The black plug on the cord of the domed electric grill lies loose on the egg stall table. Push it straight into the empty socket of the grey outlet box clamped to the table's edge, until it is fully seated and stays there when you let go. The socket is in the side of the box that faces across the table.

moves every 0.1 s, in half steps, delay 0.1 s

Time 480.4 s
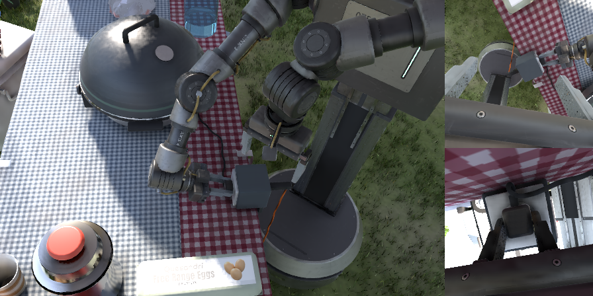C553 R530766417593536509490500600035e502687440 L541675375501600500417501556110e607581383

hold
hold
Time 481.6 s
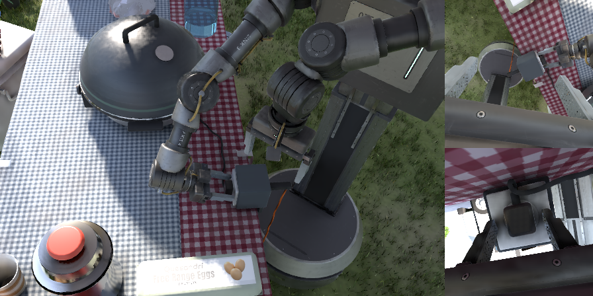C553 R530765417593536509490499599064e501686440 L543674376500600500417500556110e607581383

R471454496
R463444496
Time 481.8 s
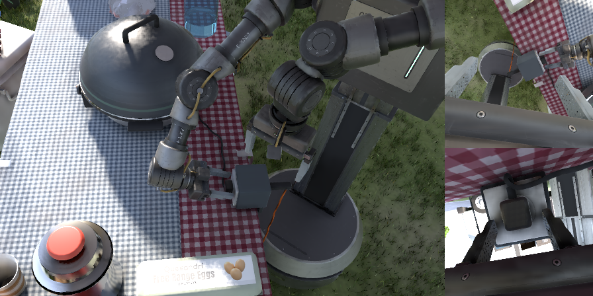C553 R528761417593536509490500600064e498683440 L543674376500600500417500556110e607581383

R459438496
R461442498
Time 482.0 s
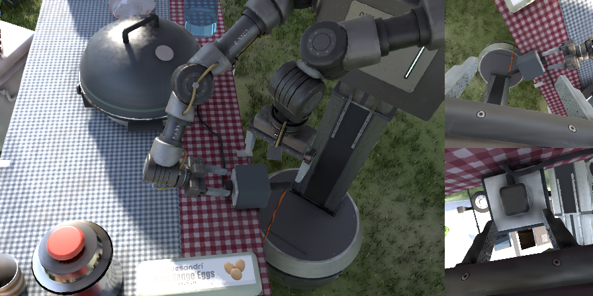C553 R524756416593536509490500600064e495678441 L543674375500600500417500556110e607581383

R469452499e471454508
R482470499e477468510
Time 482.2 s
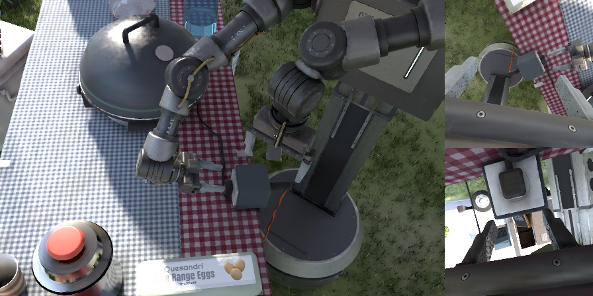C553 R521750416593537509490500600064e493674441 L543674375500600500417500556110e607581383

R492486499
hold
